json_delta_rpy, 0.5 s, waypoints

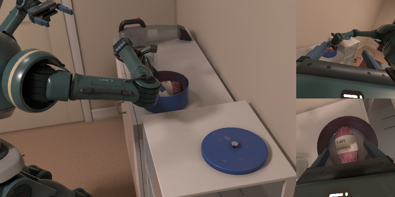R 546 -291 97, 42 -44 -79, -72 -70 1, 107. L 423 88 337, -6 -100 -7, -100 7 -6, 110. Camera -499 -1033 888, 66 50 -56, 58 -81 -6

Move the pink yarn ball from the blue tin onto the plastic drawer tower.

{"right": {"position": {"x": 13.2, "y": -15.0, "z": -50.1}, "rotation": {"roll": 0.0, "pitch": 0.0, "yaw": 0.5}, "grip": 0.95}, "left": {"position": {"x": 0.1, "y": 0.0, "z": 0.0}}}
